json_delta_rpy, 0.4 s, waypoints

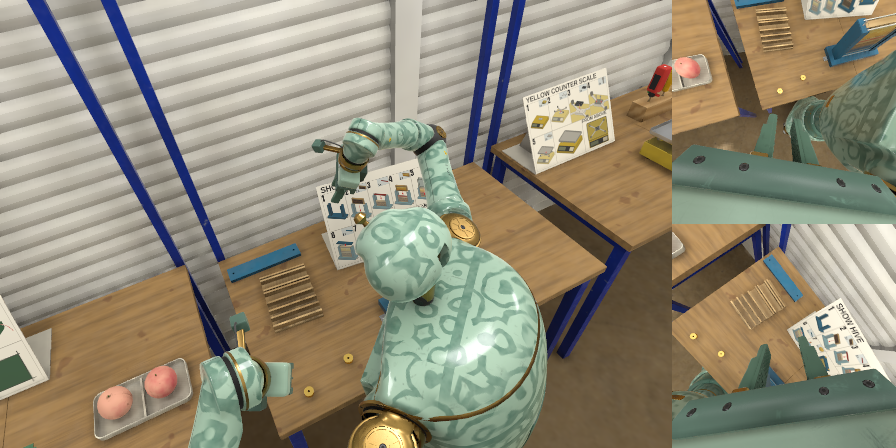R 386 -305 444, 44 -8 -90, 34 -91 25, 40. L 301 191 441, 16 -44 -88, -94 -34 0, 20. Base. Camera 0 434 1139, 34 -63 -70, -92 -39 -9

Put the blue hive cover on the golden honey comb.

{"right": {"position": {"x": 0.0, "y": 0.6, "z": 0.2}}, "left": {"position": {"x": 0.1, "y": 0.5, "z": -0.2}}, "base": {"forward": 4.9, "left": -16.2, "turn_left": 9.4}}
